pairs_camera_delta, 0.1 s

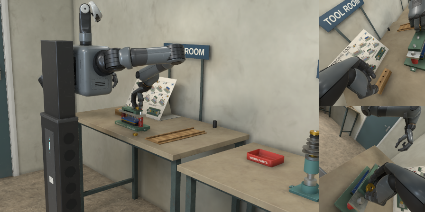R -130 4 2229, 0 98 20, -71 -14 69, 21, tips 17 27 124, 25 65 125, 6 65 124, -14 43 56. L -330 -137 2507, -1 98 20, -98 3 -21, 18, tips 17 -29 124, 25 -64 125, 6 -64 125, -13 -40 67. Base. Camera 1393, 1 -98 -20

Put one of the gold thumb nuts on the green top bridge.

R: position x=-1 y=+0 z=+0 rotation rx=-0.2 ry=+15.1 rz=+3.6 grip=-15 thumb thumb_x=+1 thumb_y=+14 thumb_z=-3 index index_x=+0 index_y=-4 index_z=-1 middle middle_x=+0 middle_y=-9 middle_z=-3 ring ring_x=+0 ring_y=+0 ring_z=+0 | L: position x=+1 y=+0 z=+0 grip=-1 thumb thumb_x=+0 thumb_y=+1 thumb_z=+0 index index_x=+0 index_y=+0 index_z=+0 middle middle_x=+0 middle_y=+0 middle_z=+0 ring ring_x=+0 ring_y=+0 ring_z=+0 | base forward=+0 left=+0 turn_left=+0.0
